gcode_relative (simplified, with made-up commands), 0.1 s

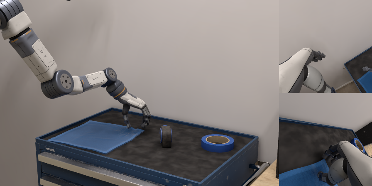R 517 -328 31, 1 -2 -100, 70 -71 2, 37, tips 15 21 124, 21 73 125, 4 73 125, -13 73 121, -28 76 109. L 488 -96 504, 0 0 -100, -100 0 0, 96, tips 15 12 123, 21 -106 124, 4 -106 125, -13 -107 122, -28 -104 102. Camera -861 -1299 611, 79 55 -26, 57 -82 -1

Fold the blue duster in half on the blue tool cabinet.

T1 G91 G1 X-2.5 Y-0.1 Z-3.0 A0.0 B0.0 C0.0 S37.3
